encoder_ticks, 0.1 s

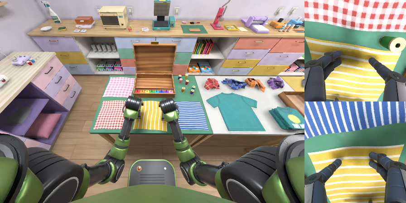R joints -22 1 120 -17 -85 -157, 482 -90 828, 0 0 -100, -100 7 0, 66, tips 0 -42 145, 12 41 146, -12 41 146. L joints -19 2 119 -12 -83 -164, 496 101 828, 0 0 -100, 100 -1 0, 65, tips 0 42 146, 12 -41 147, -12 -41 147. Torso joints 538. Base. Head 0 55. Camera 105 0 1533, 57 0 -82, 0 -100 0
1793,2059,3417,1856,1085,257,66,0,-42,145,12,41,146,-12,41,146,1830,2072,3403,1913,1105,179,65,0,42,146,12,-41,147,-12,-41,147,538,0,0,2048,2047,2675

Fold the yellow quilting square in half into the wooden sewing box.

1792,2054,3411,1856,1096,261,66,0,-42,145,12,41,147,-12,41,147,1831,2069,3395,1915,1117,178,66,0,42,146,12,-41,147,-12,-41,147,538,0,0,2048,2046,2674
